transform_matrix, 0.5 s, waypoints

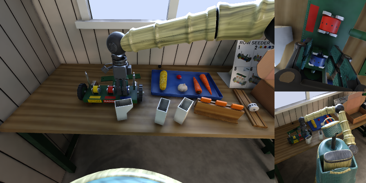R 545 283 84, 1 -1 -100, 94 35 0, 48. Base. Camera 128 32 495, 69 28 -67, 38 -93 0
matrix: -0.352 0.936 0.007 0.545 0.936 0.352 -0.006 0.283 -0.008 0.004 -1.000 0.084; gripper: 0.048
base: 0.000 0.000 0.000

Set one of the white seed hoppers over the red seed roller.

matrix: -0.348 0.937 0.006 0.548 0.937 0.348 0.008 0.283 0.006 0.008 -1.000 0.115
